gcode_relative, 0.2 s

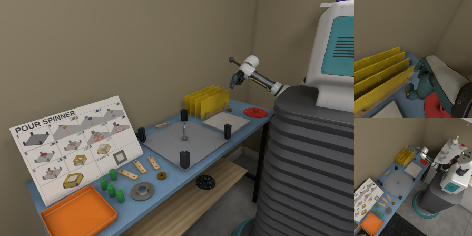R 523 -347 162, 39 19 -90, 44 -90 0, 23, tips 16 21 109, 17 73 110, 6 43 73, -10 40 65, -22 39 59. Base. Camera -27 832 573, 59 -68 -44, -77 -63 -5

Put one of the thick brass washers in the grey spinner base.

G91 G1 X0.4 Y0.1 Z-40.7 A1.2 B-2.4 C-2.2 S20.2
M100 (thumb) 0.2 -3.6 -1.1
M100 (index) -0.5 3.0 -3.1
M100 (middle) 0.0 -0.6 0.4
M100 (ring) 0.0 -0.2 0.7
M100 (little) 0.9 -0.8 0.8
